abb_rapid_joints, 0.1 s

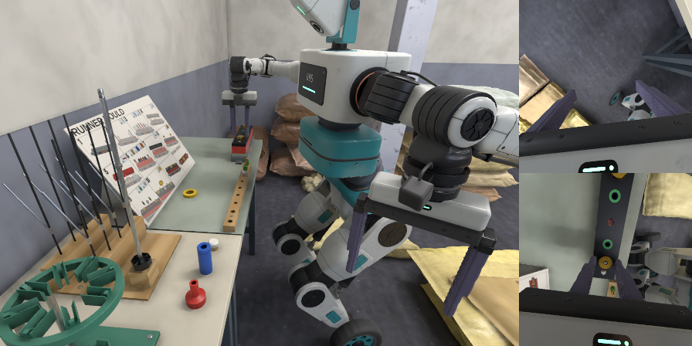R joints 88 74 -82 135 -86 95 -12, 317 -279 106, 0 0 -100, -96 28 0, 40. L joints 106 126 -90 127 -90 106 -134, 180 520 116, 0 0 -100, 71 -71 0, 128. Torso joints 234. Base. Camera 450 772 450, -18 -88 -44, -98 19 1
T_ROB_R: MoveAbsJ [88.0,73.6,-81.6,134.9,-85.7,94.9,-12.1], vmax, fine, tool0;
T_ROB_R: g_MoveTo 39.8;
T_ROB_L: MoveAbsJ [106.1,126.1,-90.1,126.9,-90.0,105.8,-134.1], vmax, fine, tool0;
T_ROB_L: g_MoveTo 128.0;
Set_torso [233.8];
Set_base [0.0,0.0,0.0];

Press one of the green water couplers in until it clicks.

T_ROB_R: MoveAbsJ [90.0,71.8,-79.7,134.7,-82.6,97.2,-10.2], vmax, fine, tool0;
Set_base [-0.1,0.0,0.0];
